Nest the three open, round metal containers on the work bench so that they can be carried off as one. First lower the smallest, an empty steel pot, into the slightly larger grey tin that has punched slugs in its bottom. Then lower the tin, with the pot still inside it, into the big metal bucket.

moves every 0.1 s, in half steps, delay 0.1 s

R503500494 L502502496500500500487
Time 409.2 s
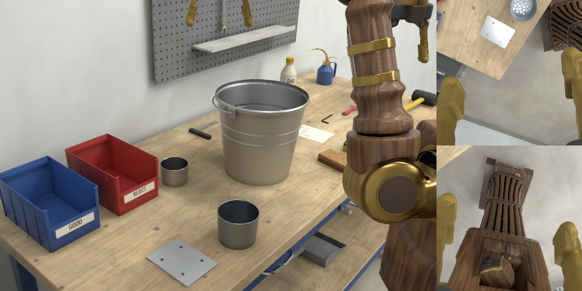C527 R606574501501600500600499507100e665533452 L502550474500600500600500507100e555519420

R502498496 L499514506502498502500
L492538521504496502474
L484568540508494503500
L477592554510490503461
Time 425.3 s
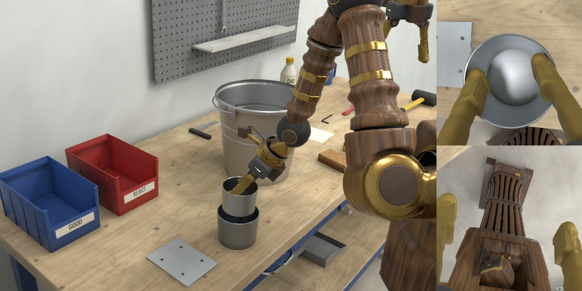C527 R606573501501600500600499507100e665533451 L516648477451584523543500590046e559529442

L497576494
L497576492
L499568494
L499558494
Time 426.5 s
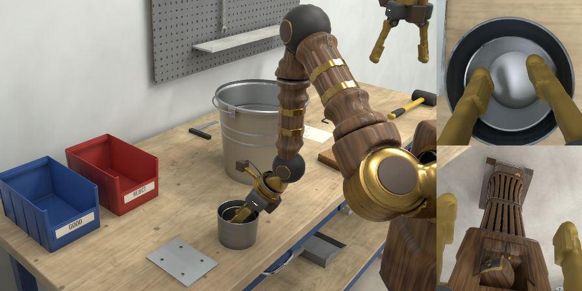C527 R606573501501600500600499507100e665533451 L515669477451584523543500590036e543547456

hold
hold
L497498494500498498500
L499494492495494486500
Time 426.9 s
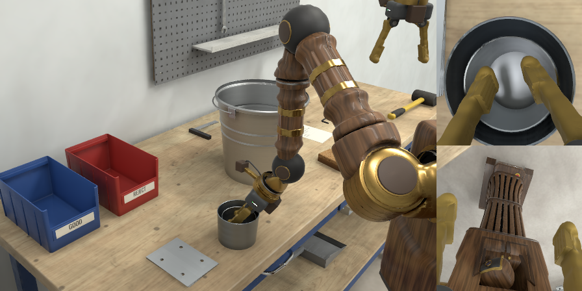C527 R606573501501600500600499507100e665533451 L515669477451584523543500590026e543547456

L499490492492490475500
L501488492489488463500
L501488492486486459500
L501488492486486457500
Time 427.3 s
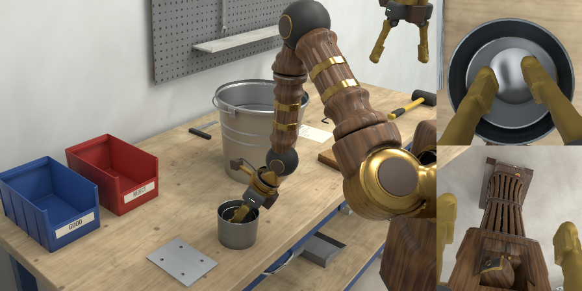C527 R606573501501600500600499507100e665533451 L515669477458589519540499592026e542543453

L503488494486484457500
L504488496488484457500
L503488494486484457500
L503488494486486455500
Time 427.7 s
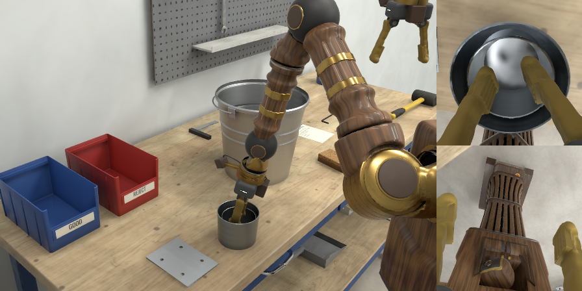C527 R606573501501600500600499507100e665533451 L516667476480598509531497595026e546541452

L503488494486486455500
L503486494486486455500
L503484492486486459500
L503488492491490471500
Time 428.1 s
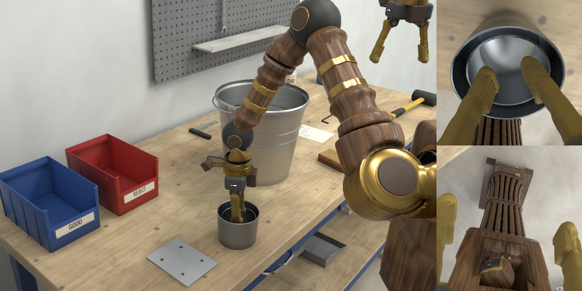C527 R606573501501600500600499507100e665533451 L517665476505600501523498597026e547544455

L501492494
hold
hold
hold
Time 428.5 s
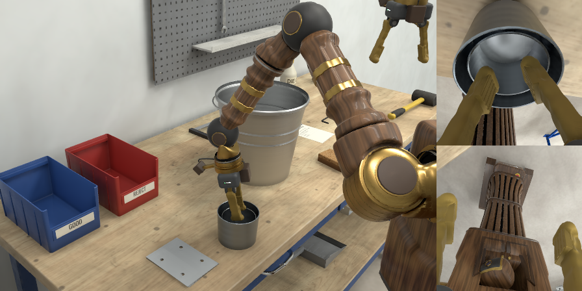C527 R606573501501600500600499507100e665533451 L517664476520598497517500598026e544546456

hold
hold
hold
L502498498
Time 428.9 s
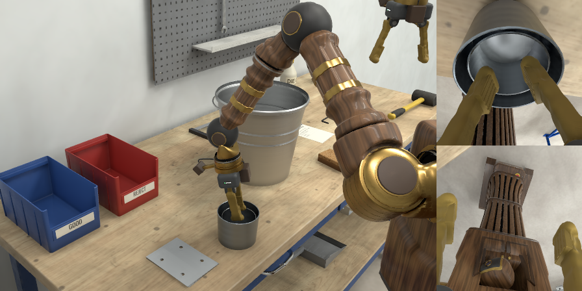C527 R606573501501600500600499507100e665533451 L517664476521598497517500598026e544546456

hold
hold
hold
hold
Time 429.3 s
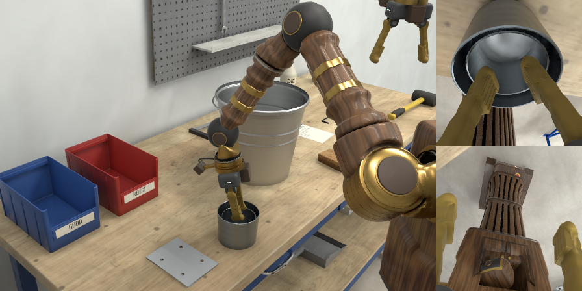C527 R606573501501600500600499507100e665533451 L517664476521598497517500598026e544546456

L500498496500500500540
L500498496500500500540
L500498496500500500540
L498498496500500500540
L498498496500500500527
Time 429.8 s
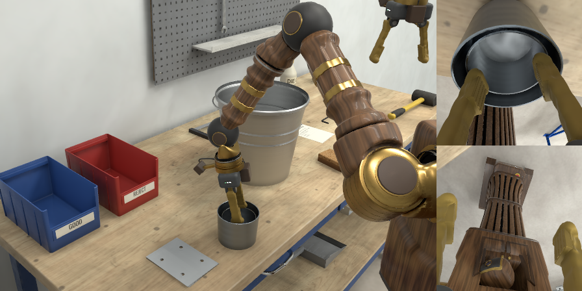C527 R606573501501600500600499507100e665533451 L518664476521598497518500598059e544546456

hold
hold
hold
hold
hold
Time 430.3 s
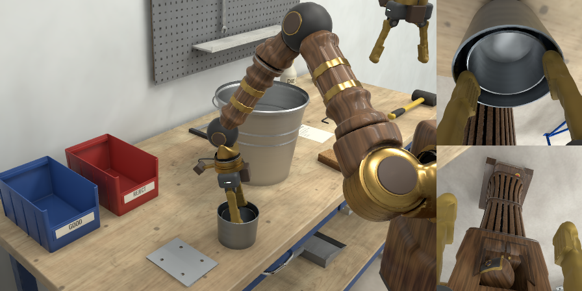C527 R606573501501600500600499507100e665533451 L517664476521598496518500598068e544546456

hold
hold
hold
hold
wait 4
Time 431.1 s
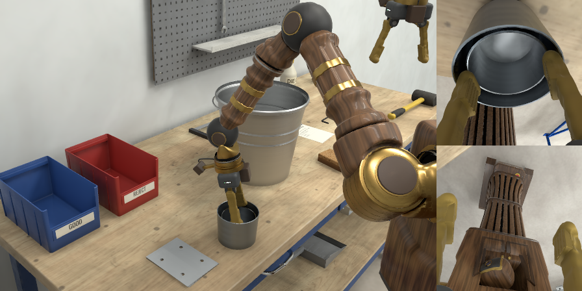C527 R606573501501600500600499507100e665533451 L517664476521598496518500598068e544546456

hold
hold
hold
hold
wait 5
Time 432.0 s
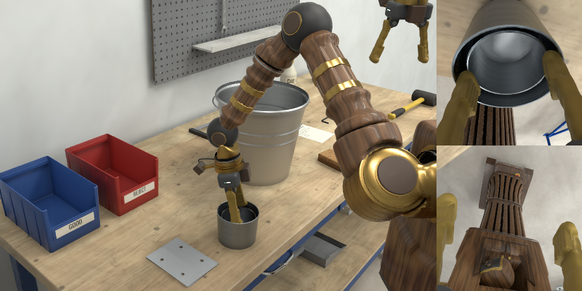C527 R606573501501600500600499507100e665533451 L517664476521598496518500598068e544546456

hold
hold
hold
hold
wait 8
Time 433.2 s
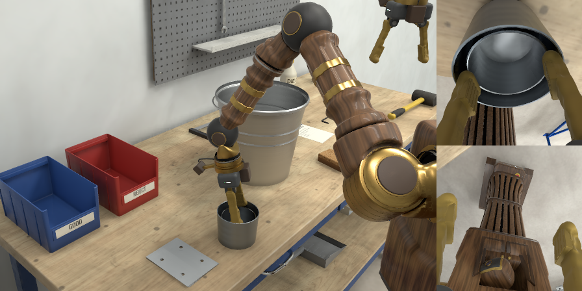C527 R606573501501600500600499507100e665533451 L517664476521598496518500598068e544546456

hold
hold
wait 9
L500486498
L502466500
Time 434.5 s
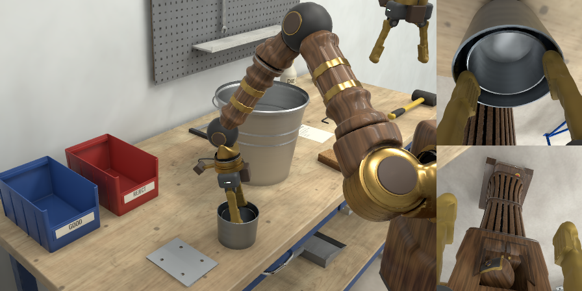C527 R606573501501600500600499507100e665533451 L517664476521598496518500598068e544546456

L503438506500492500500
L505408510500482500500
L505386514500472500500
L505374516500462502500e573468491
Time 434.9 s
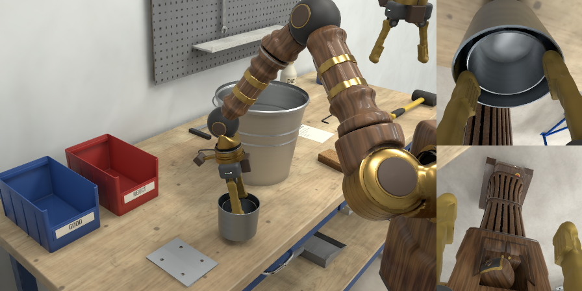C527 R606573501501600500600499507100e665533451 L518656477521598497514500599068e548541453

L506372518500456500500e574474493
L508378519500452500500
L508386523500450500500
L508394525500450500500
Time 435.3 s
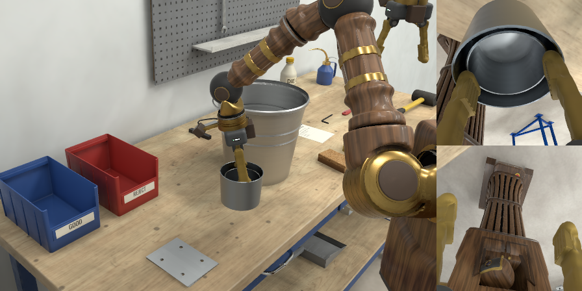C527 R606573501501600500600499507100e665533451 L519635481521598502490500600068e560533448

L509400527500450500500
L511406531500452500500
L514412539500452500500
L514418545500452500500
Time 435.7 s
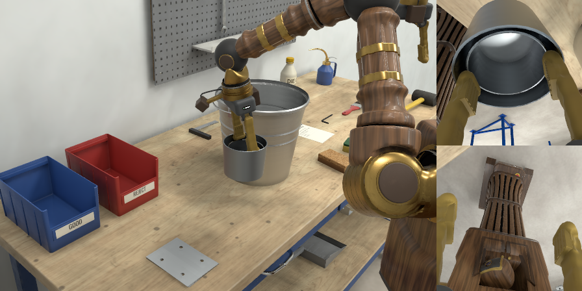C527 R606573501501600500600499507100e665533451 L520620485519598507466500594068e569530445

L517424551500452500500
L519430556500450500500
L522438562500450500500
L522444566500450500500e516540547
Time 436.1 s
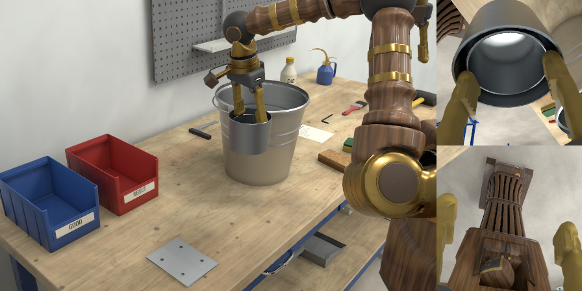C527 R606573501501600500600499507100e665533451 L523606495516598512438500578068e576530445

L525450572502452500500e511544551
L525456576502452500500
L528460580502452500500
L530464584500450500500
